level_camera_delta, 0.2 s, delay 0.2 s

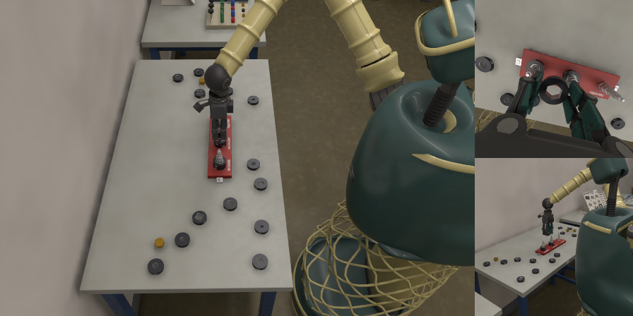R -57 999 959, -1 100 -1, 0 1 100, 48. Base. Camera 1153, 0 77 64, 100 -1 0

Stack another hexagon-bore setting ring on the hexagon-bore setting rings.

R496511553501499500490 B500500500
